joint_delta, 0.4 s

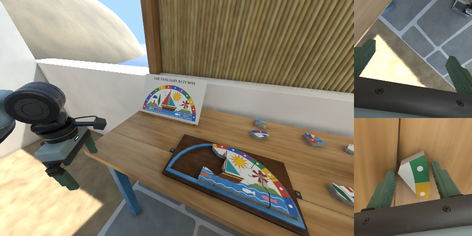R joints 134 79 -105 65 -87 88 75, 457 -678 25, -1 0 -100, -100 -2 1, 56. L joints 148 64 -104 122 104 -92 -20, 426 298 111, 0 0 -100, -97 -22 0, 110. Torso joints 324. Base. Camera 229 6 424, 83 6 -55, 7 -100 0

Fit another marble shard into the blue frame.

R500500500500500500500462
